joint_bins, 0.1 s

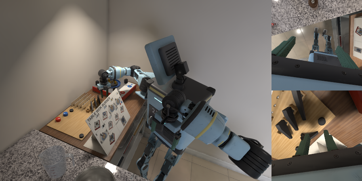R joints 117 122 -103 115 -90 94 93, 178 -586 1013, 2 13 -99, -99 15 0, 38. L joints 134 41 -84 112 125 -105 78, 326 166 1288, 0 0 -100, 0 -100 0, 110. Torso joints 507. Base. Camera 761 402 1825, -59 -60 -54, -76 65 10

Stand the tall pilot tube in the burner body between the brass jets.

128 113 122 128 132 123 119 88 129 128 128 128 128 128 128 255 128 128 128 128
